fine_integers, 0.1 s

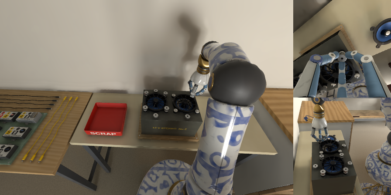R 537 -85 213, 0 1 -100, -87 -49 -1, 19, tips 0 -17 146, 15 9 146, -16 9 146. Base. Camera 20 155 710, 69 4 -73, 5 -100 0
53657,-8467,21323,-27034,15859,-19,1946,0,-1750,14623,1493,910,14585,-1597,873,14604,0,0,0

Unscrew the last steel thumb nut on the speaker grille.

53639,-8484,21269,-30300,8293,-64,466,0,-764,14185,339,222,13962,-336,214,13988,-9,1,4
